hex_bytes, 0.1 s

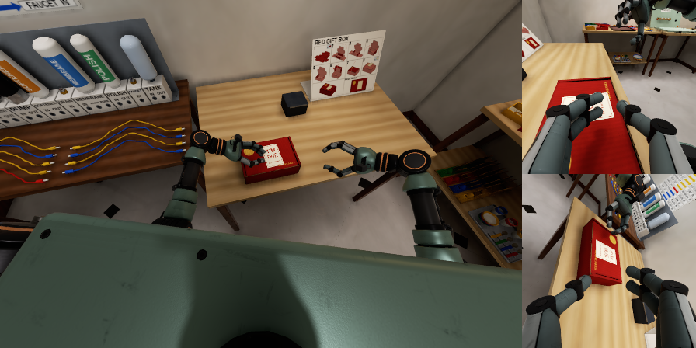R 242 534 342, -80 46 38, -14 -77 63, 48, tips 0 -34 145, 12 32 147, -12 32 147. L -2 588 387, 91 41 2, 3 0 -100, 18, tips 0 19 147, 12 -16 148, -12 -16 147. Base. Camera 738, 0 89 46, 100 0 0

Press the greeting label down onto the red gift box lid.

7FC73C71B8008008008668008008008008008008008008007C48336E580080080088F8008108018007D97FD8007D9801800800800
